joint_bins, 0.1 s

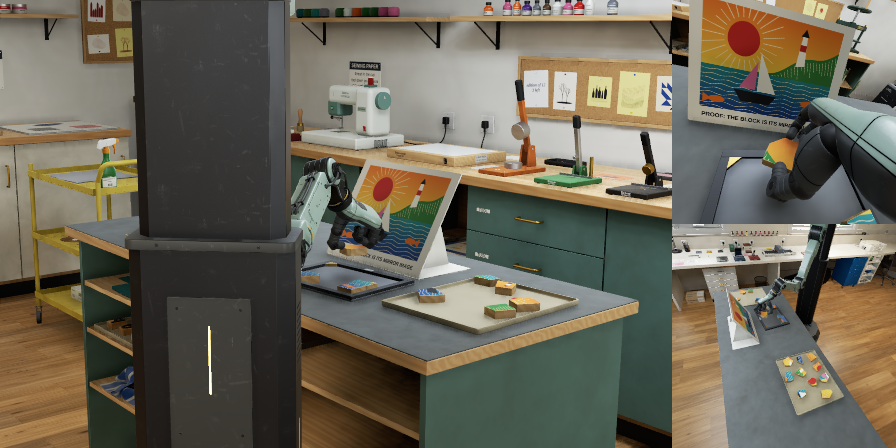R joints 10 25 90 -18 -76 59, 752 -151 68, 34 17 -93, 46 -89 0, 28, tips 22 24 129, 22 89 130, 8 54 77, -13 52 67. Torso joints 652. Base. Camera -1591 -321 599, 98 9 -20, 9 -100 0

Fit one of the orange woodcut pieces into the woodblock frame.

128 130 122 141 135 110 29 128 128 128 128 128 128 128 128 128 128 128 128 128 128 128 128
